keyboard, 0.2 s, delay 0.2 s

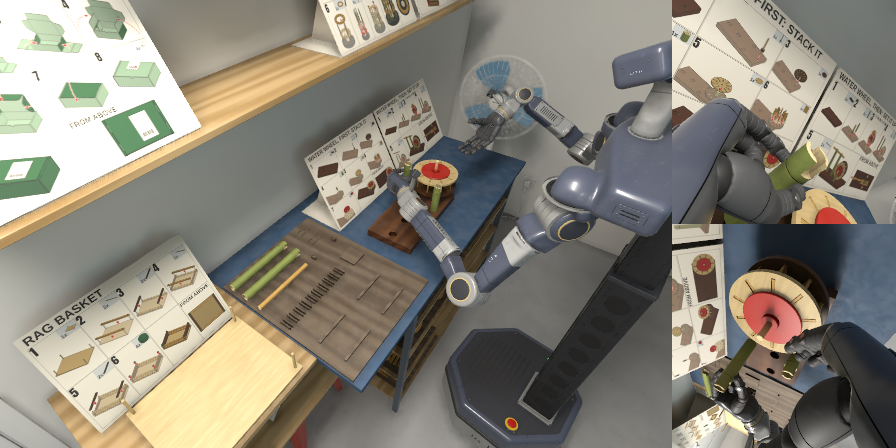R 458 720 1255, -88 -1 -47, -5 100 7, 96, tips 15 -13 123, 21 106 124, 4 106 125, -12 107 121, -28 101 104. L 236 807 1156, 52 17 84, 85 0 -53, 13, tips 15 -27 124, 15 -65 125, 6 -45 62, -10 -43 56, -22 -42 51. Base. Camera 990, -2 67 74, 100 2 0

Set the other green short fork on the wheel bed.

L> x13 B 6 -36 2.2
